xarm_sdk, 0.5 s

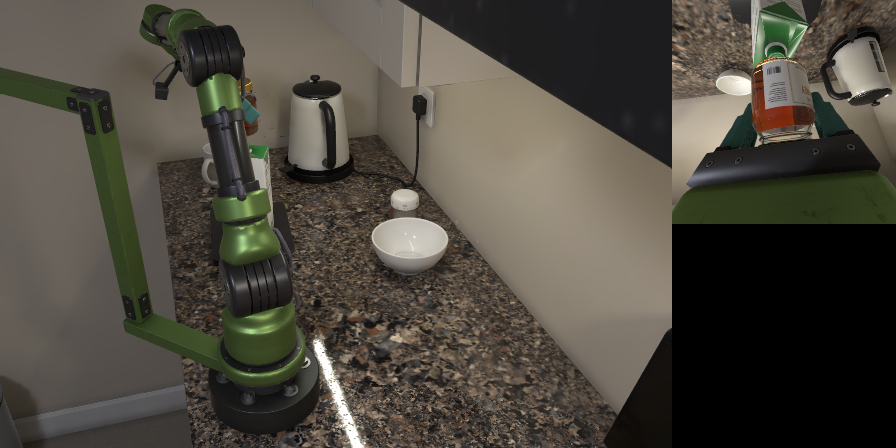R 361 270 299, 48 -38 -79, 62 78 0, 72. Camera -599 -469 763, 74 42 -52, 49 -87 -1
arm.set_servo_cartesian([361.2, 270.1, 299.0, 179.9, 38.2, 141.4])
arm.set_gripper_position(648)

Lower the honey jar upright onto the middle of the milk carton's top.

arm.set_servo_cartesian([361.3, 270.7, 274.7, 179.9, 38.2, 141.4])
arm.set_gripper_position(445)
